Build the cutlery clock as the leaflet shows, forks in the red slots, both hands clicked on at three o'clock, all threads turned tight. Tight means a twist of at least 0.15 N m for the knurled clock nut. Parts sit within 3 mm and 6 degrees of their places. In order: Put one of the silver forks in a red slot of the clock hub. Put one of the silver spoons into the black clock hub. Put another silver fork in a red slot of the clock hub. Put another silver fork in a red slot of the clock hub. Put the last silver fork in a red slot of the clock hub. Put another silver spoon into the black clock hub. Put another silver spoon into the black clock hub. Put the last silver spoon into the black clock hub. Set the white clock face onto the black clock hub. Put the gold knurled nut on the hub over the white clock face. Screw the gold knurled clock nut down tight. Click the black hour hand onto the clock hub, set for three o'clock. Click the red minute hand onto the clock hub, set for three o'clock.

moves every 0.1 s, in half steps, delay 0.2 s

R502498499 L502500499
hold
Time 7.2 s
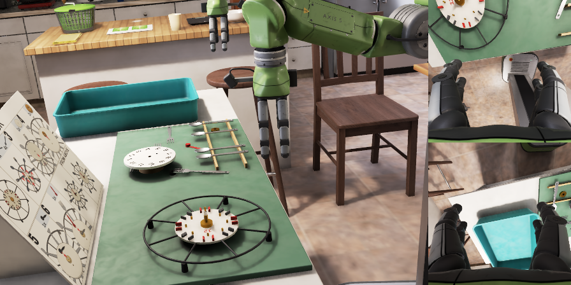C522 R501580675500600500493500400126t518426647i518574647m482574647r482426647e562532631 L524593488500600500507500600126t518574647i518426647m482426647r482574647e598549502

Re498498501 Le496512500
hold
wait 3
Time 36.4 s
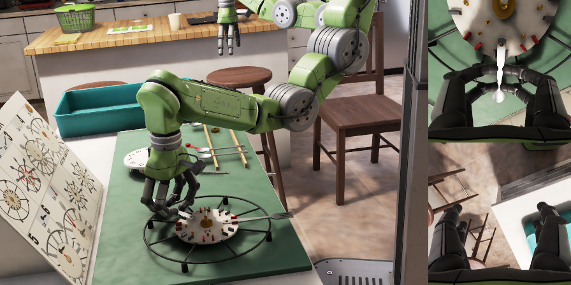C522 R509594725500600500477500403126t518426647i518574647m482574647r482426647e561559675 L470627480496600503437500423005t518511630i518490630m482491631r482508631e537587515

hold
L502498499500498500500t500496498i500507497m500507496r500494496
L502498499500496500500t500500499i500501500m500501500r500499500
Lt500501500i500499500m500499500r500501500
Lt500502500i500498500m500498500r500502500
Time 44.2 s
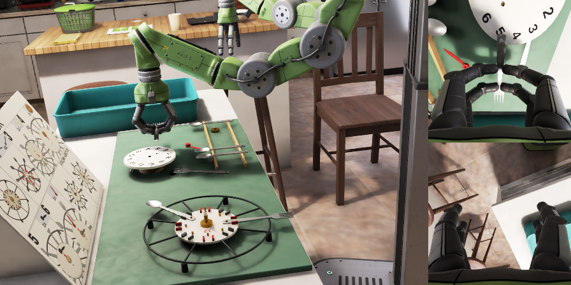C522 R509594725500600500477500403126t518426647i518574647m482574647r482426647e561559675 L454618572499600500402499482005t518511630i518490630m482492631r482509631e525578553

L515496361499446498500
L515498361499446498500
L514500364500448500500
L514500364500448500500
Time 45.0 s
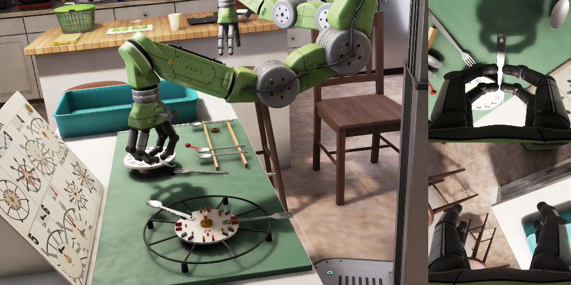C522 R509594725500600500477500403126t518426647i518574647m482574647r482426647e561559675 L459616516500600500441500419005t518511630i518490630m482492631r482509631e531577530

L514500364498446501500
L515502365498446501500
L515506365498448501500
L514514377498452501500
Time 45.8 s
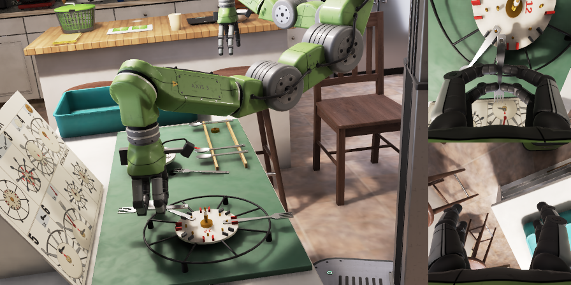C522 R509594725500600500477500403126t518426647i518574647m482574647r482426647e561559675 L464621466500600501505501400005t518511630i518490630m482492631r482509631e527571506

L502516495
L501508502m500512493r500488493
L502502504498500501500
hold
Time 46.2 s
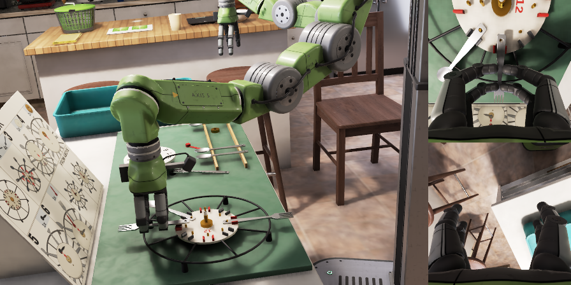C522 R509594725500600500477500403126t518426647i518574647m482574647r482426647e561559675 L464625463500600501508501400005t518511630i518490630m482492631r482509631e527572505

hold
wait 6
L501500502
L501502502
L503504501
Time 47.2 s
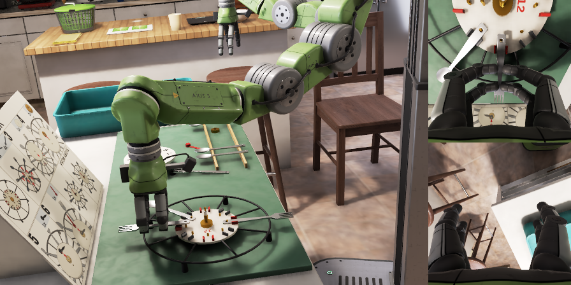C522 R509594725500600500477500403126t518426647i518574647m482574647r482426647e561559675 L464625463500600500509500400005t518511630i518490630m482492631r482509631e528573505

L503506501
L503506501
L503504501
L503504501
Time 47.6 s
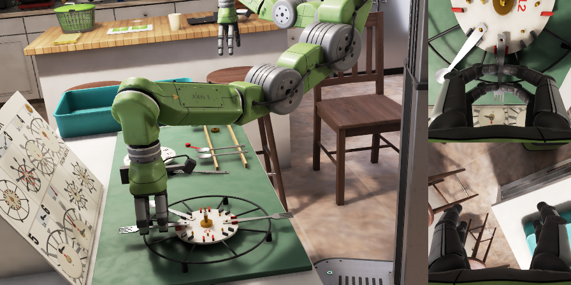C522 R509594725500600500477500403126t518426647i518574647m482574647r482426647e561559675 L464627463500600500509500400005t518511630i518490630m482492631r482509631e528573506

L503504501
hold
hold
Lt501493496i500510494m500509495r500491495
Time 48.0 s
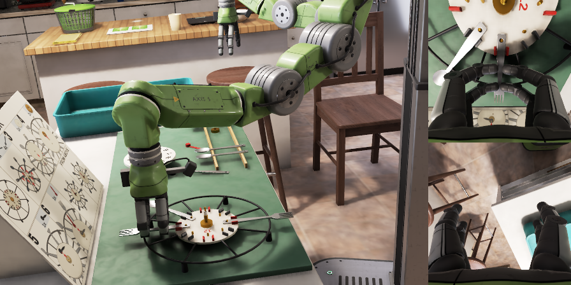C522 R509594725500600500477500403126t518426647i518574647m482574647r482426647e561559675 L464628463500600500509500400005t518511630i518490630m482492631r482509631e528574506

L502498499500498500500t500498498i500504498m500503498r500497498
Lt500501500i500499500m500499500r500501500
Lt500502500
Lt500502500i500497500m500497500r500502500
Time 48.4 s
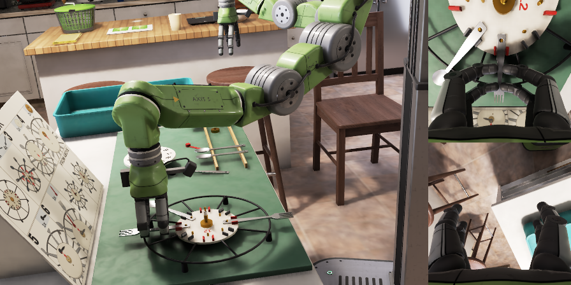C522 R509594725500600500477500403126t518426647i518574647m482574647r482426647e561559675 L464628463500600500509500400005t518511630i518490631m482492631r482509631e528573506

Lt500505500i500495500m500493500r500506500
Lt500506500i500493500m500491500r500509500
Lr500507500
hold
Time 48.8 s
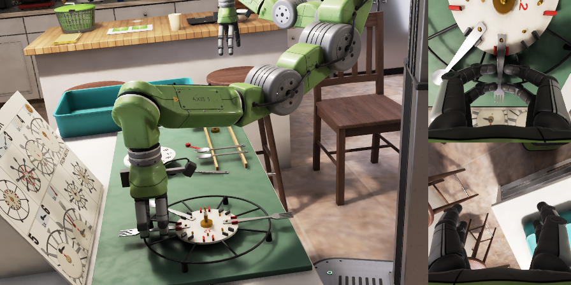C522 R509594725500600500477500403126t518426647i518574647m482574647r482426647e561559675 L464628463500600500509500400014t518516630i518486630m482486631r482514631e528573506

hold
L501490502
L502476504
L499462519500492500500
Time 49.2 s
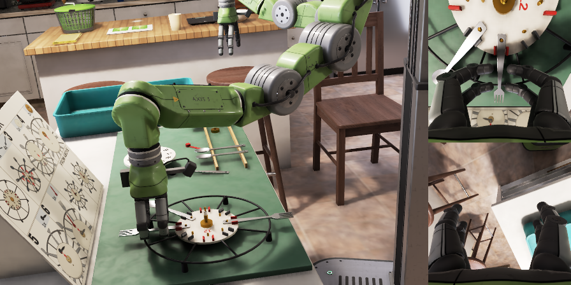C522 R509594725500600500477500403126t518426647i518574647m482574647r482426647e561559675 L464627463500600500509500400020t518519630i518482631m482482631r482518631e528573506

L494454544500482500500
L486456577500470500500
L479466606500458500500
L473478625502450499500
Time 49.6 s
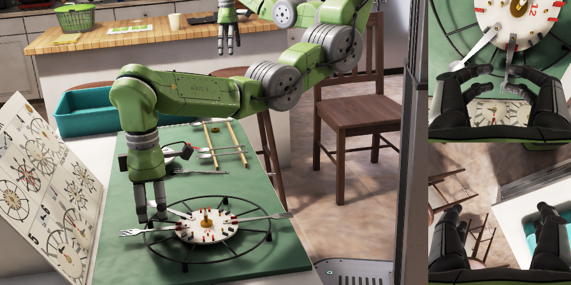C522 R509594725500600500477500403126t518426647i518574647m482574647r482426647e561559675 L462619471500600500521500402020t518519630i518482631m482482631r482518631e528571510

L472488632502448499500
L472494632502448499500
L474498631503448501500
L473498629503448501500
